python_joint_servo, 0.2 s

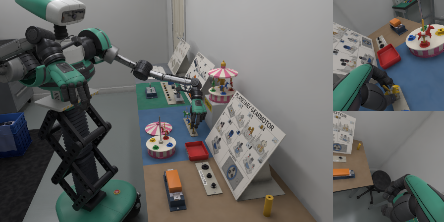R joints 128 77 -103 101 -99 79 -147, 502 -400 1211, -1 -1 -100, 99 -17 -1, 13, tips 15 33 124, 24 61 126, 6 61 125, -10 40 66, -21 39 60. L joints 54 24 -31 40 77 -70 -61, 610 226 856, -9 -13 -99, -58 81 -5, 9, tips 15 -34 125, 25 -57 126, 6 -59 125, -9 -40 58, -21 -40 53. Torso joints 323. Base. Camera 1063 -892 1512, -43 79 -43, 89 46 -4
right.servo_j([2.237, 1.341, -1.805, 1.756, -1.723, 1.372, -2.563])
right.gripper.move(0.013)
right.move_thumb(0.015, 0.033, 0.124)
right.move_index(0.024, 0.061, 0.126)
right.move_middle(0.006, 0.061, 0.125)
right.move_ring(-0.010, 0.040, 0.066)
right.move_little(-0.021, 0.039, 0.060)
left.servo_j([0.946, 0.416, -0.541, 0.705, 1.348, -1.221, -1.056])
left.gripper.move(0.009)
left.move_thumb(0.015, -0.034, 0.125)
left.move_index(0.025, -0.057, 0.126)
left.move_middle(0.006, -0.059, 0.125)
left.move_ring(-0.009, -0.040, 0.058)
left.move_little(-0.021, -0.040, 0.053)
torso.move(0.323)
base.move(0.000, 0.000, 0.000)

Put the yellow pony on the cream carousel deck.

right.servo_j([2.238, 1.342, -1.804, 1.758, -1.723, 1.373, -2.562])
right.move_thumb(0.015, 0.033, 0.125)
right.move_ring(-0.010, 0.041, 0.066)
right.move_little(-0.021, 0.039, 0.059)
left.servo_j([0.928, 0.474, -0.566, 0.846, 1.366, -1.242, -0.950])
left.gripper.move(0.000)
left.move_thumb(0.016, -0.051, 0.119)
left.move_index(0.022, -0.047, 0.122)
left.move_middle(0.006, -0.052, 0.122)
left.move_ring(-0.010, -0.041, 0.056)
left.move_little(-0.021, -0.041, 0.052)
